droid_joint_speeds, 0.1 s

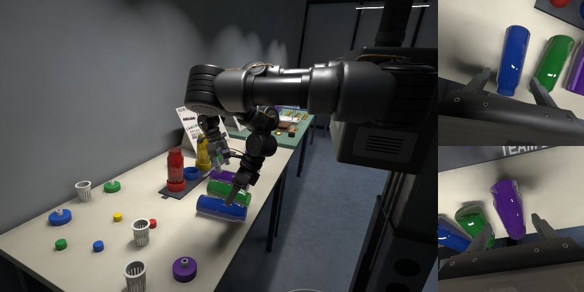R joints 90 3 -125 62 -69 35 -29, 525 -122 89, -38 2 -93, -4 -100 0, 84. L joints 88 4 -119 127 -80 -37 37, 412 102 99, 38 1 -93, 3 -100 0, 84. Torso joints 801. Base. Camera 219 799 537, 32 -88 -34, -93 -35 4

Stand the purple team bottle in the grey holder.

[-0.21, -0.05, -0.07, -0.16, 0.12, -0.07, -0.04, 0.23, 0.00, -0.01, -0.01, 0.02, -0.01, 0.00, 0.03, 0.23, 0.000, 0.000, 0.000, 0.00]
